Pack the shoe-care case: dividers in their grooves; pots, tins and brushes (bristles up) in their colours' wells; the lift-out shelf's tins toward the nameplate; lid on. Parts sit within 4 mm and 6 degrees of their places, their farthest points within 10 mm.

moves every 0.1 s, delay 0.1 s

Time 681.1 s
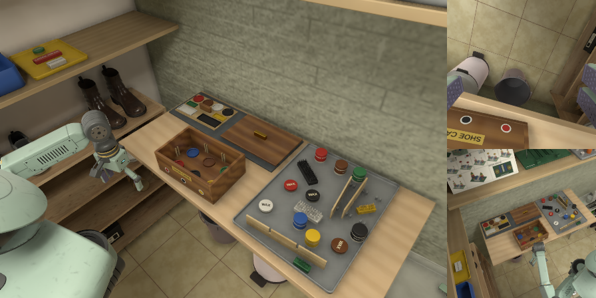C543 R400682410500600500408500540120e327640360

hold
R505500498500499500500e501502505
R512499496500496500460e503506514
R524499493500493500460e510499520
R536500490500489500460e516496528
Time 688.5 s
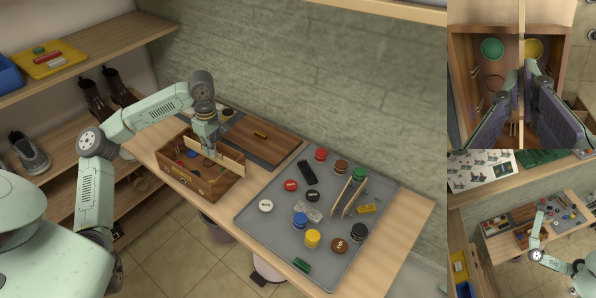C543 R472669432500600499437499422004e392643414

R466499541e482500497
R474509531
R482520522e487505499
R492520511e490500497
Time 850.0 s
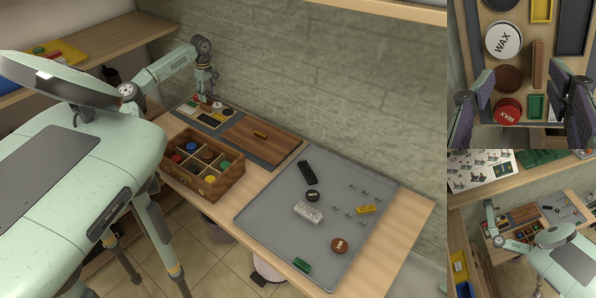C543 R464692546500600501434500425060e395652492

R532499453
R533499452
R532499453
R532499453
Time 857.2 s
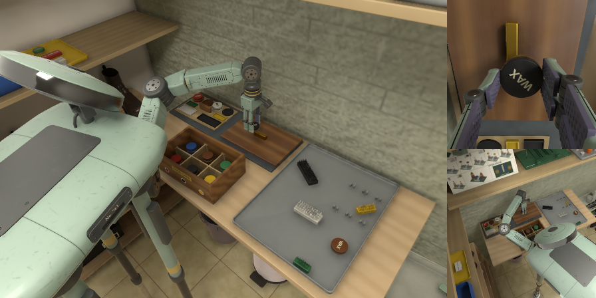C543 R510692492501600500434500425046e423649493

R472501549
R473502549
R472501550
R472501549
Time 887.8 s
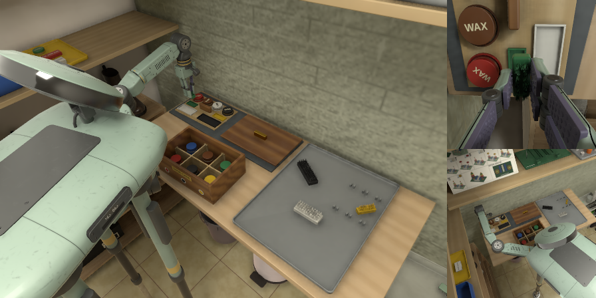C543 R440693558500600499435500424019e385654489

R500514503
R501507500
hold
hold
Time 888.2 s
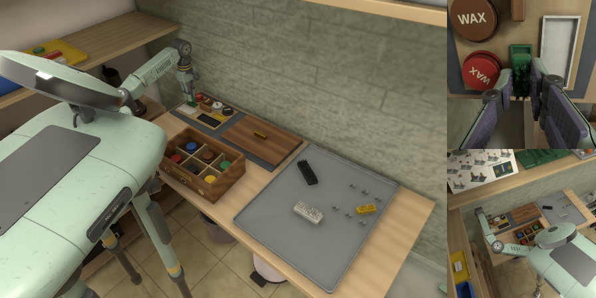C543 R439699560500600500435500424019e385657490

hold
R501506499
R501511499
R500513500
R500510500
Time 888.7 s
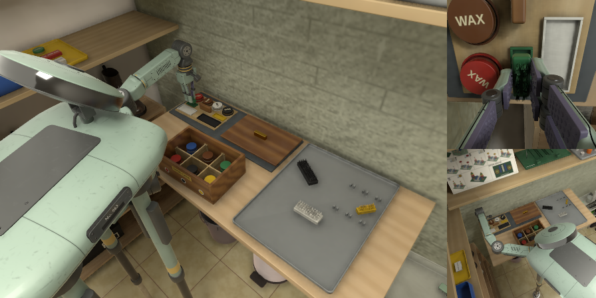C543 R440701559500600500435500424019e384658490

R500509500
R500507500
R499504500
hold
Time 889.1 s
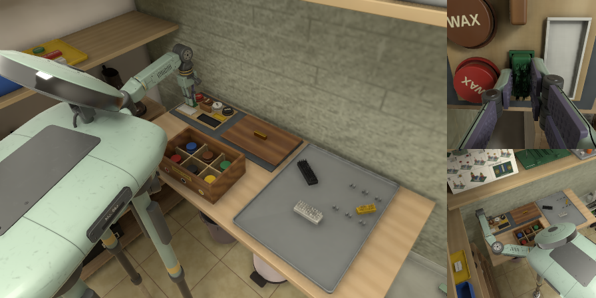C543 R440705559500600500435500424019e384660490

hold
hold
R500501500500500500510
R500501500500500500506
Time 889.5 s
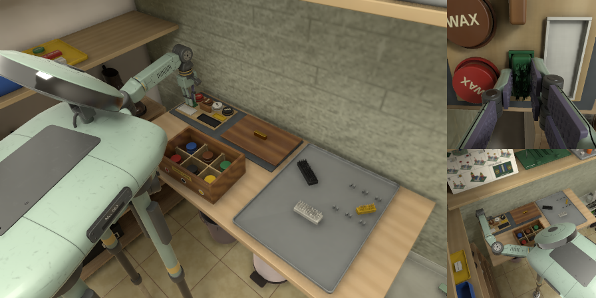C543 R440705559500600500435500424019e383660490

hold
hold
R500497500
R500492500
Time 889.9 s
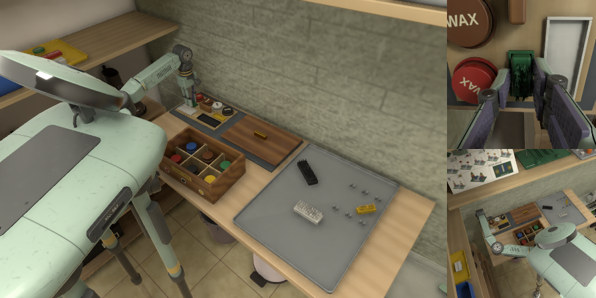C543 R440705559500600500435500424025e383660490

R500484500
R500475500
R507470493500499500500
R519471481500497500500
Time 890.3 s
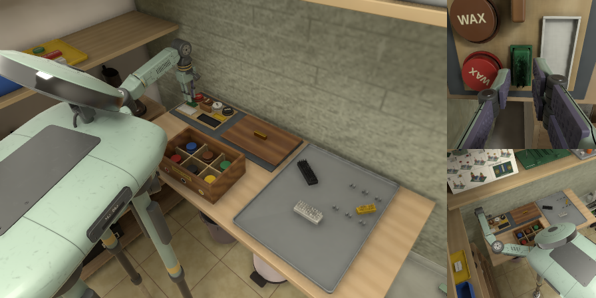C543 R440697559500600500435500424025e385657490

R529476470500495501507
R535485464500494500500
R537493462500494500500
R538496460499494500500
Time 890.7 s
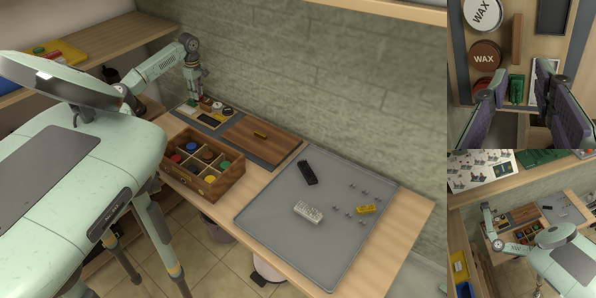C543 R452689546500600501441501420032e386651489

R539498459499493500500
R537499461499493500500
R538499460499493499500
R538498461500493499500
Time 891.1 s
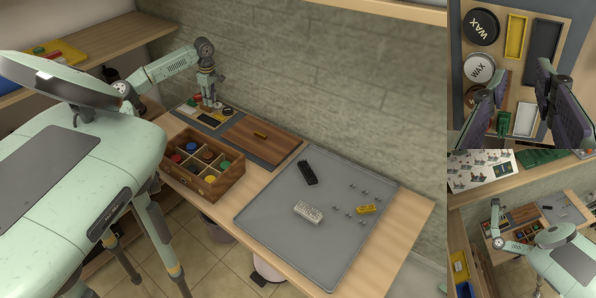C543 R468687529499600500449500414032e390649489

R539498460500493500500
R538498460499494500500
R537499461499494499500
R538498461500493499500
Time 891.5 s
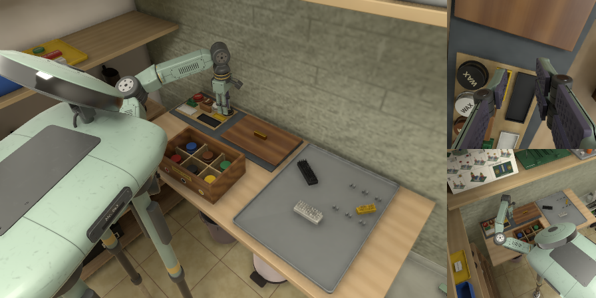C543 R485687512500600500457500409032e398645490

R539498460500493500500
R537498462500494500500
R538499461499494500500
R537499461499493499500
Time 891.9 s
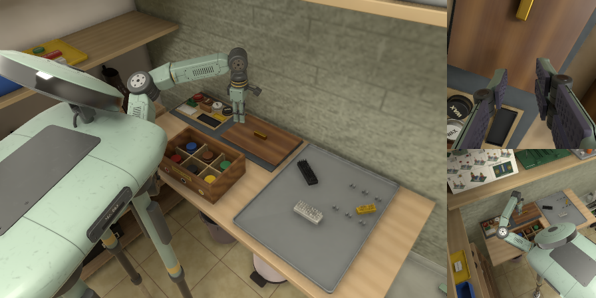C543 R501686495500600500467500406032e411642490

R537498461500493499500
R537498460500494499500
R539498460500494500500e542502494
R538498461500493500500e544507494
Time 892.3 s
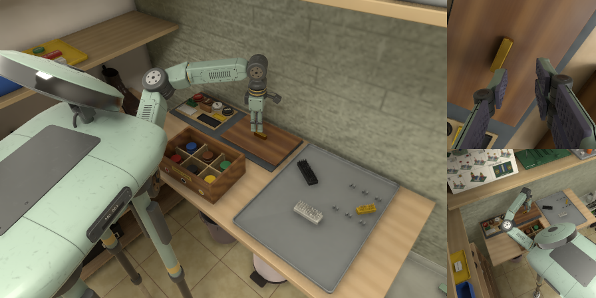C543 R518685478500600500476500403032e427638488

R538498461500493499500e543505491
R537498461500493499500
R538498461500494500500
R539498460500494500500
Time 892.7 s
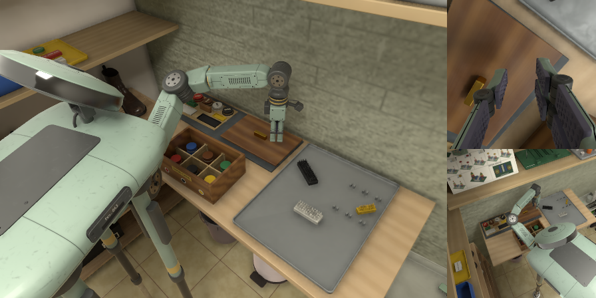C543 R534684462500600500487500401032e445640484

R539498460500493499500
R538498460500493499500
R537498461500494499500
R537499461500494499500
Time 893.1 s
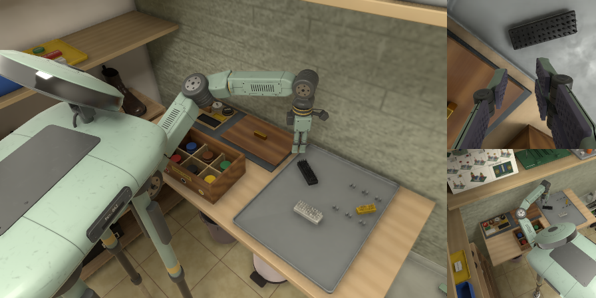C543 R551683444499600500496500400032e464638473

R537498462500493499500
R538498461500493499500
R539499460500493499500
R537500461500494499500
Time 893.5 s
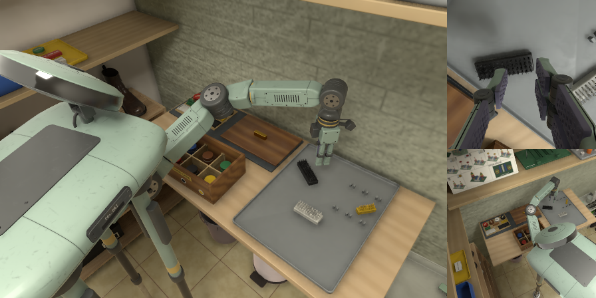C543 R567683428499600500506500400032e481640457

R533506466500495499500
R524517476500496499500
R514522487
R506518496500499499500
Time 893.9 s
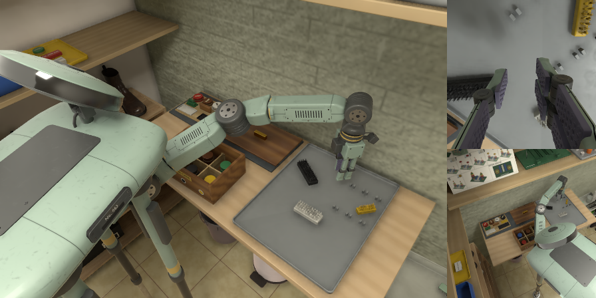C543 R579687415499600500514500401032e493644439

R501510500
hold
R500501500
hold
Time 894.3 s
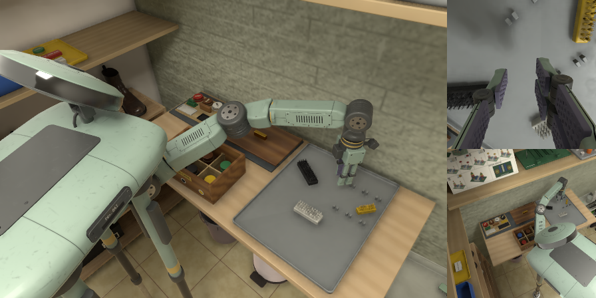C543 R579691414500600500514500401032e494646439

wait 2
B499499500
B497494500
B492486500
B487477500
B483470500
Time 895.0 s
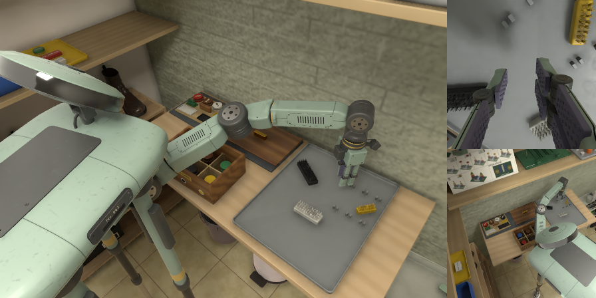C543 R581691412500600500514499401032e496646437

B481466500
B481466500
B483471500
B487478500
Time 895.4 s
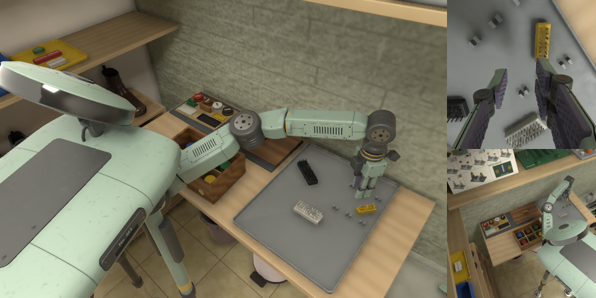C543 R591691399500600500514500401032e505646425

R499499502 B493487500
hold
hold
hold
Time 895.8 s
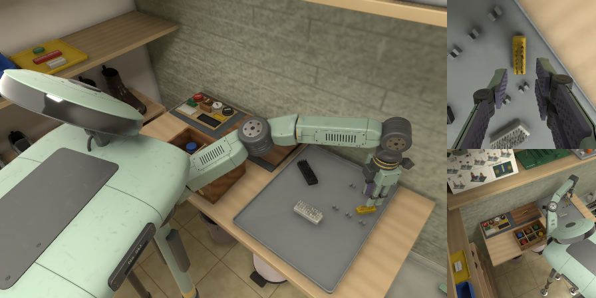C543 R595691393500600500514500401032e510646419

hold
hold
hold
R500505500
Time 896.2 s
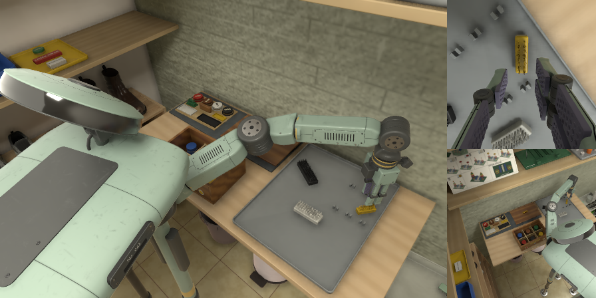C543 R595691394500600500514500401032e509646419

R500512500
R500520500500499500500
R500525500
R500526500
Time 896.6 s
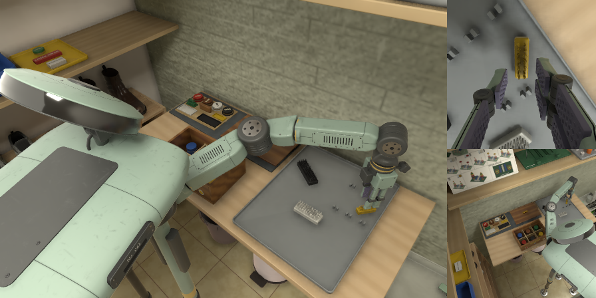C543 R595697394500600500515500401032e509648421

R500523500
R500518500
R500513500
hold
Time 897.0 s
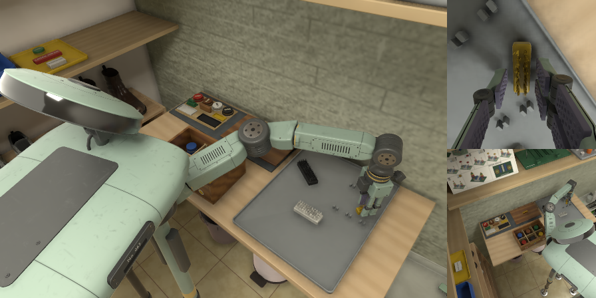C543 R595706394500600500515500401032e510652423

hold
R500500499
R500500499500500500477
hold
hold
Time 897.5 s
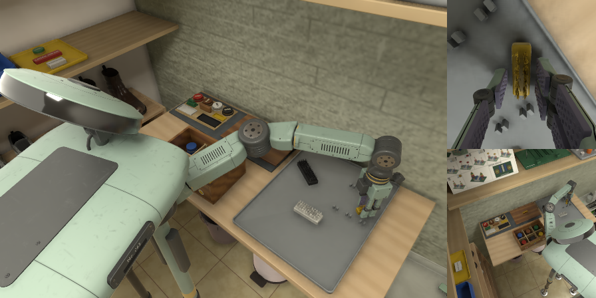C543 R595707394500600500515500401031e510653424

hold
hold
hold
hold
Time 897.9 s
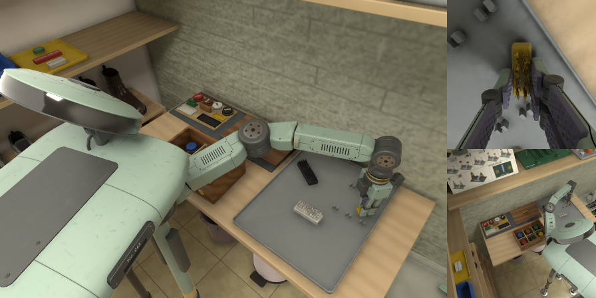C543 R595707394500600500515500401020e510653424

hold
hold
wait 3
R499500501
hold
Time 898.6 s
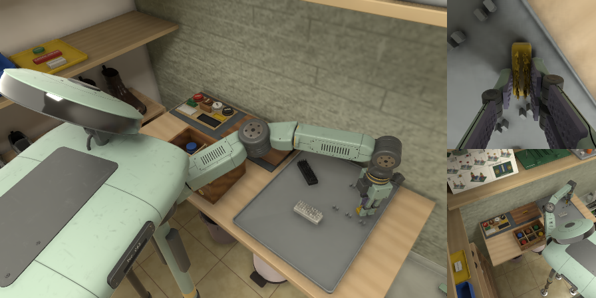C543 R595707394500600500515500401019e510653424

hold
hold
R500496500
R500491500
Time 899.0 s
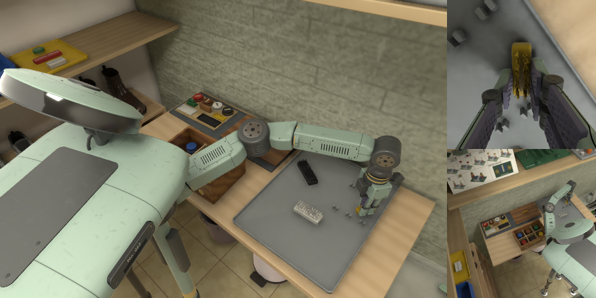C543 R595707394500600500515500401019e509653424

R500486500
R498483502
R490478512500502500500
R480476524500504500500
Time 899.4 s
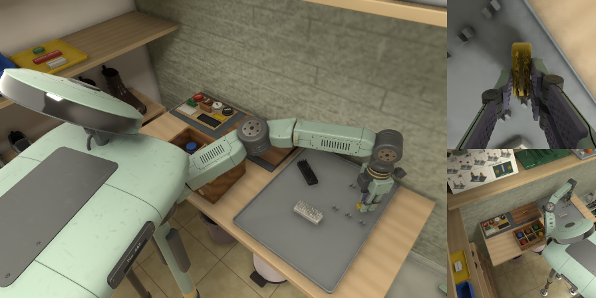C543 R594701394500600500514500401019e509651423

R470482534500506501500
R464490540500508501500
R462496543500508501500
R462498544500508501500
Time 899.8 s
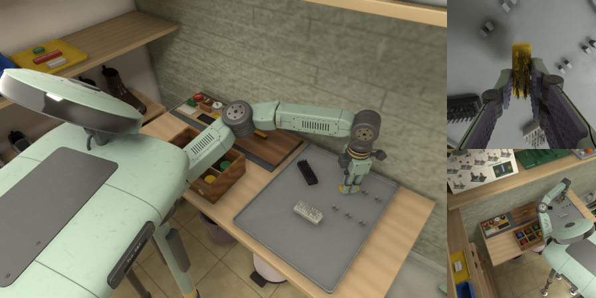C543 R581694409501600500505500400019e498645438

R462499543500508501500
R462500543500507501500
R461499544500507501500
R462499543499508501500
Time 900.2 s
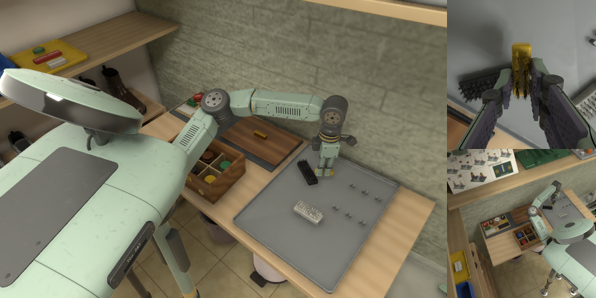C543 R564694428501600501494501400019e481643454

R463500542499508501500
R462500543500508501500
R462499543500508501500
R462499543500507500500
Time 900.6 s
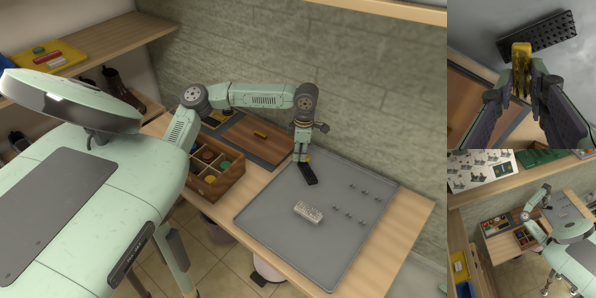C543 R548693446500600500482500402019e463643464

R463500542500507500500
R463499542500508501500
R462499543500508501500
R462500543500508501500
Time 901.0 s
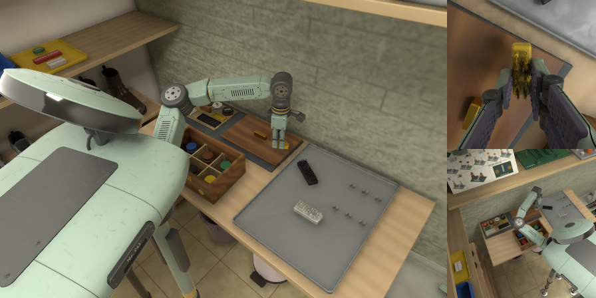C543 R532693464500600500471500404019e445645470

R463499542501507500500
R462499543501507500500
R461499544500508501500
R463499542500508501500
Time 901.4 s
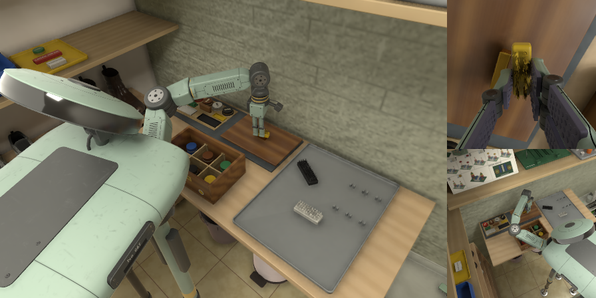C543 R515693482501600500460500408019e429648472

R464499542500507500500
R462499543501507500500
R462500542500508500500
R463500542500508501500
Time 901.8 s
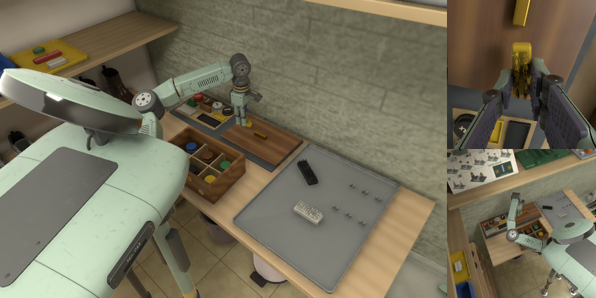C543 R499692500500600500450500413019e417651472

R462500543501508501500
R462500543501508500500
R463501542501507500500
R464504541500507500500
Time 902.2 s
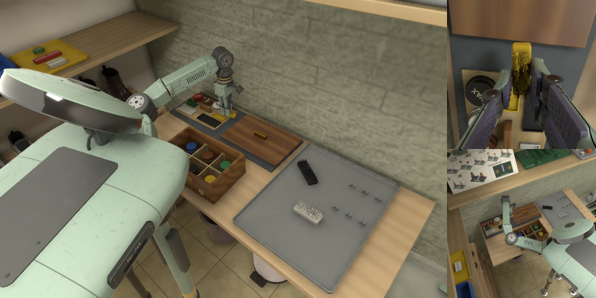C543 R483692519500600499440500420019e410653471

R473514531500506500500
R484524519501504501500
R493523510
R498515503
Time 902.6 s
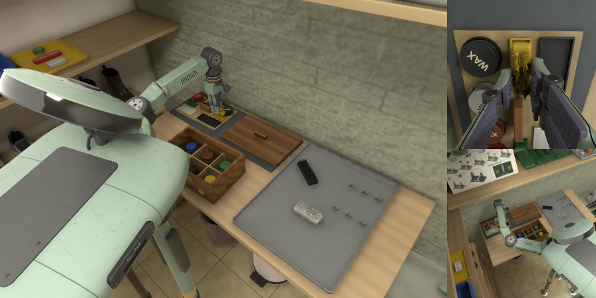C543 R473699530500600500435499424019e407656472

R500506500
hold
hold
R501504499
R501507499500500499500
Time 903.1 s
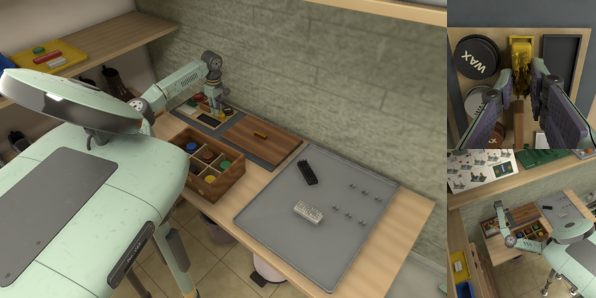C543 R473702531500600500435500424019e406658472

R500509500
R500508500
hold
hold
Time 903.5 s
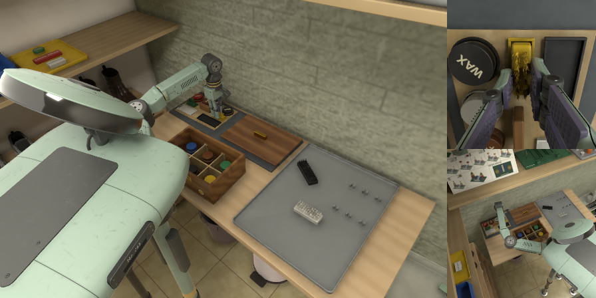C543 R473705530500600500435500424019e405660472

R500502500500500500510
R500502500500500500506
hold
hold
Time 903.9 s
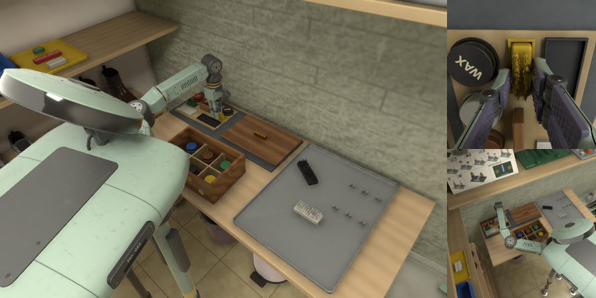C543 R473706530500600500435500424025e405660472

R500499500
R501494500
R501488500
R500479500
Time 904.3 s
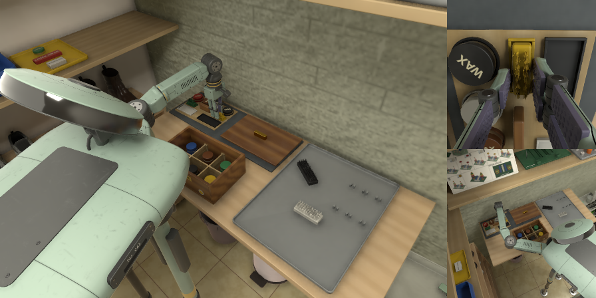C543 R473704530500600500435500424025e406660472

R501473497
R509470484
R518473469500500500527
R523482458
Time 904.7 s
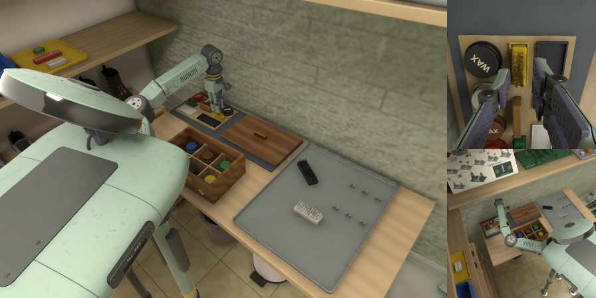C543 R476693526501600500435501424025e407654471

R526491453
R528497451499501500500
R528498451
R528499450
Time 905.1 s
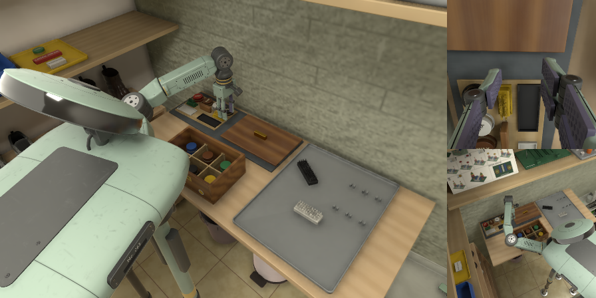C543 R487689506500600500434501425050e406651470

R527500451
R527501452
R528500450
R528499452
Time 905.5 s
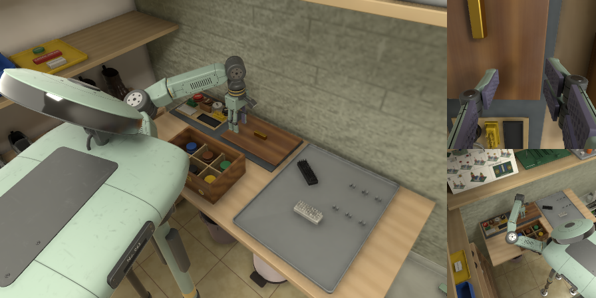C543 R498689485500600500434500425052e411648470

R528500451
R527500451
R528500450500501500500
R528499450
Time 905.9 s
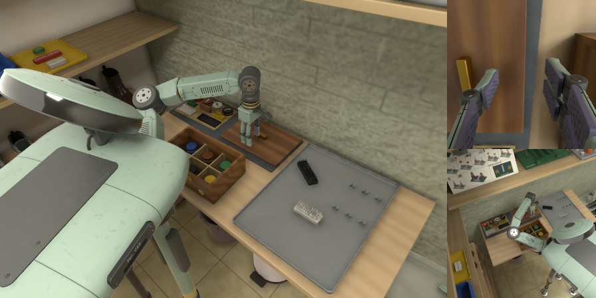C543 R510688464500600500434500425052e420645471

R528500451
R528500451
R528500451
R528499451e540497494
